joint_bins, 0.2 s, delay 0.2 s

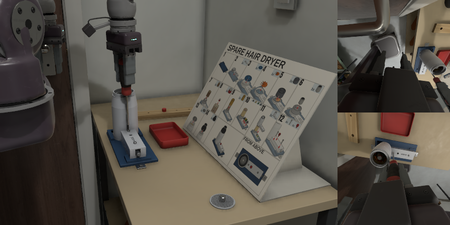R joints -37 22 28 89 0 40 33, 386 60 198, 1 1 -100, 7 -100 0, 30. L joints 22 -8 33 134 0 21 38, 251 267 202, -1 0 -100, 86 -51 0, 43. Torso joints 738. Base. Camera -19 -718 429, 54 77 -35, 82 -57 0

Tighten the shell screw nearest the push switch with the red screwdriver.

128 127 129 129 128 126 39 0 128 128 128 128 128 128 128 117 128 128 128 128
